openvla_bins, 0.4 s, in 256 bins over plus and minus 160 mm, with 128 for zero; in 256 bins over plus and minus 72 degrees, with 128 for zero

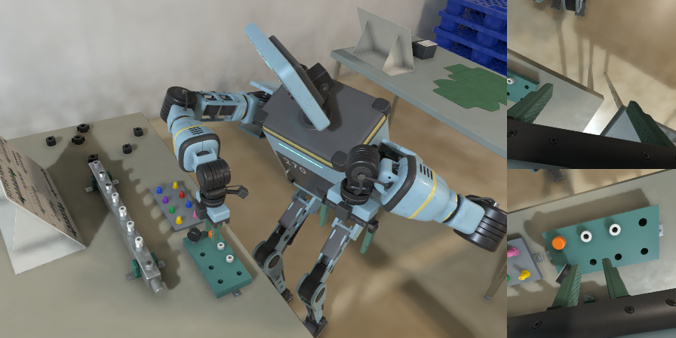R -118 178 1217, -8 79 61, 52 55 -65, 33. L 219 158 1044, -7 80 60, 73 45 -51, 110. Base. Camera 994, 8 -79 -60

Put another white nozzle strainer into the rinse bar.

164 169 136 128 128 128 77 128 128 128 128 128 128 255 128 128 128
